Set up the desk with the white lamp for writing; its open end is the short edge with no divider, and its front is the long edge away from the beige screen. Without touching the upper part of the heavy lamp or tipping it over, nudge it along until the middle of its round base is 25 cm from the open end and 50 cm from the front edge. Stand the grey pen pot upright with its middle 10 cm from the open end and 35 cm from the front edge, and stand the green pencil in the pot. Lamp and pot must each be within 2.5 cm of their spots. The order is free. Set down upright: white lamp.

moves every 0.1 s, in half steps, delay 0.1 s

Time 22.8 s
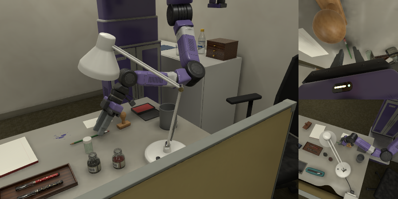C524 R437634466449580468554500416036e547589525

hold
hold
R500504500500500500465
hold
hold
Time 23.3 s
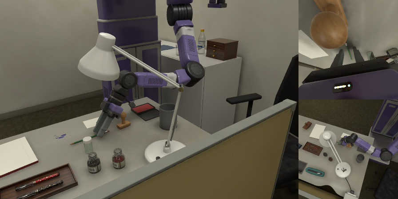C524 R437635466449579467554500416036e547590526

hold
hold
hold
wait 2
R497476501
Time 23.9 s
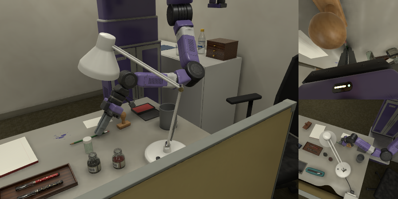C524 R437635466449579467554500416006e547590526

R501448503501502498500
R511428504497506490500
R523426506496512482500e507444458
R531430507494518476500
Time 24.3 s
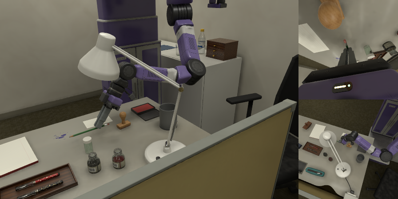C524 R438625467452581468552496414006e548586523

R539440510491522471500
R543448511492524469500
R547450511492524469500
R552452510492522469500
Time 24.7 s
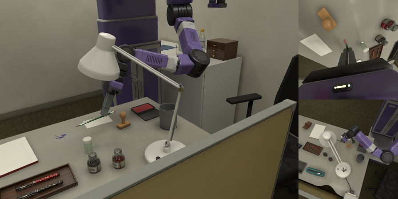C524 R447612468465588469534482408006e550573514

R553456511492522469500
R555460512492522469500
R559462513492522469500e518446481
R561464514490522469500e521444482
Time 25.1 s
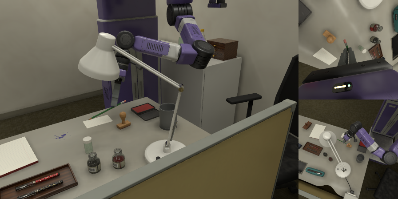C524 R459603471480593468513470405006e553562509

R564464513492522469500
R564466513492522469500
R564466513492522469500e526436488
R564468513492522469500e528410487
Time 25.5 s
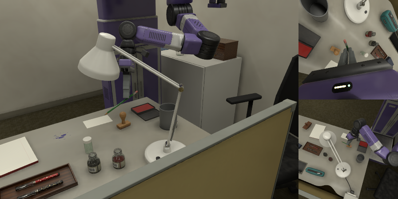C524 R472596474496593464489463408006e558551506

R564466513491522471500e527396491
R564466513491522471500e525402496
R563466515492522469500
R564464513492522469500e521416506
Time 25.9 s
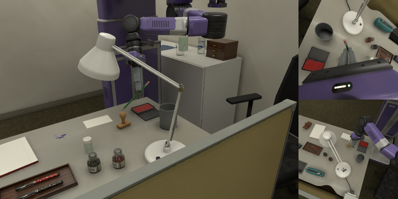C524 R486589476510590457465462414006e564530504

R564464513492522469500e516400510
R562464512492522469500e514406514
R562466512492522469500e520428516
R564470513491522471500e519448518
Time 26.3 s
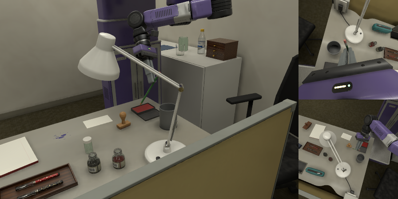C524 R500582479522583448443468425006e568511506

R564476513491522471500
R562484512492522469500
R562490512491520471500
R550494510494516476500
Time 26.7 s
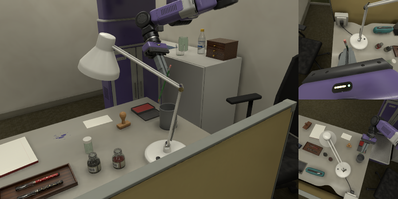C524 R514578481530573439425479438006e573501510

R536498507495512483500
R518498504
R506498502499502497500
hold
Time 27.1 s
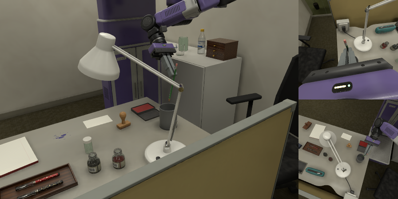C524 R521577483532568434418485444006e576498512

hold
R499518502
R497540501
R495558502e481538482
R495566502
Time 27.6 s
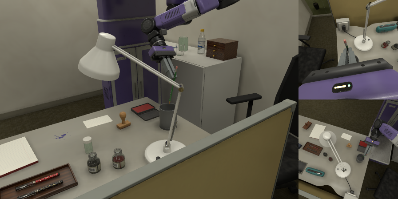C524 R521582483532568434418485444006e575502510

R495568502
R495566502
R497556501
R497544501
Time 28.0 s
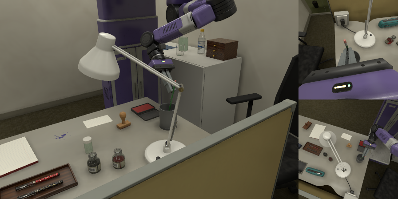C524 R520597483532568434418485444006e571513507

R497532503
R497524503500500500538
R499514502
Re496496499
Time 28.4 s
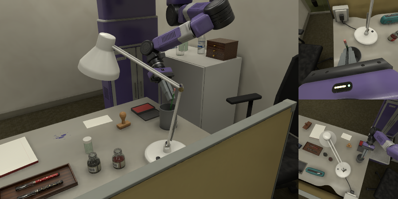C524 R519606483532568434418485444009e569519505

hold
hold
R499498502
hold
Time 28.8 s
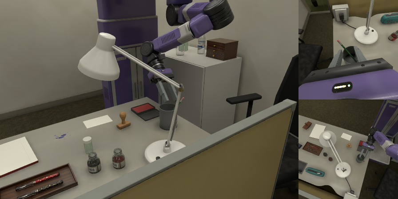C524 R519606483532568434418485444044e568519505

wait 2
R495482513
R488464526500500500540e482472498
R483446534500500500540e469446497
R481434540500500500540e457426501
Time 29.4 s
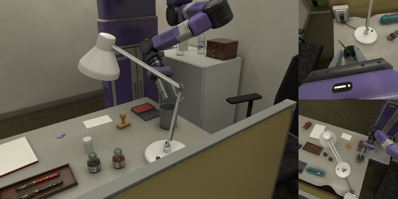C524 R518603485532568434418485444044e567516505

R482426538500500500540e468428505
R485426531500500500540e484444509
R490440522500498500540e493460508
R494458515500498500540
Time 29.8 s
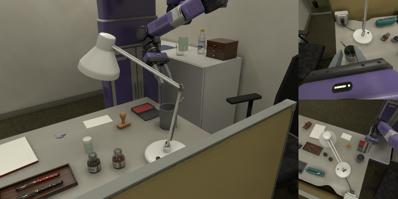C524 R514588493532568434418484445044e560502506

R497476508501500498540
R499490504501500498526
hold
hold
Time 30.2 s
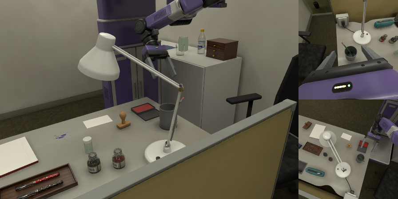C524 R513582495532568435418485444107e560498507

hold
hold
hold
hold
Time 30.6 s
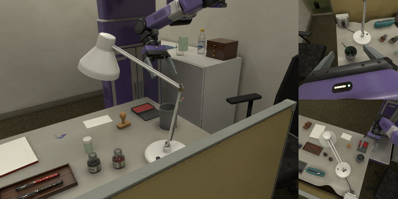C524 R513582495532568435418485444110e560498507

hold
hold
hold
hold
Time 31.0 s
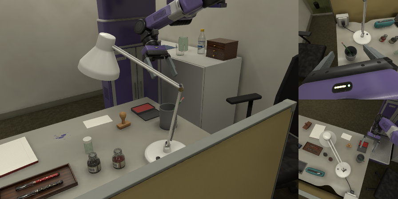C524 R513582495532568435418485444110e560498507

done
